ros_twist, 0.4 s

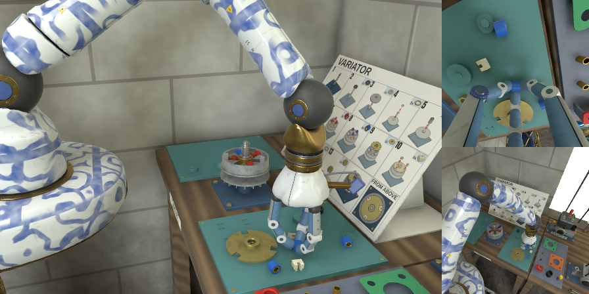R 501 -174 829, 0 0 -100, -77 -63 0, 10, tips 0 -14 147, 13 8 147, -9 5 146. Base. Camera 205 -702 1265, 26 88 -40, 96 -29 0

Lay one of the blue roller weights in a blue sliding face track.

twist: {linear: {x: -0.007, y: 0.032, z: 0.077}, angular: {x: 0.00, y: 0.00, z: 0.09}}
gripper: {position: 0.000}
thumb: {thumb_x: 0.000, thumb_y: 0.000, thumb_z: 0.000}
index: {index_x: 0.000, index_y: 0.000, index_z: 0.000}
middle: {middle_x: 0.000, middle_y: 0.000, middle_z: 0.000}
cmd_vel: {linear: {x: 0.000, y: 0.000}, angular: {z: 0.000}}
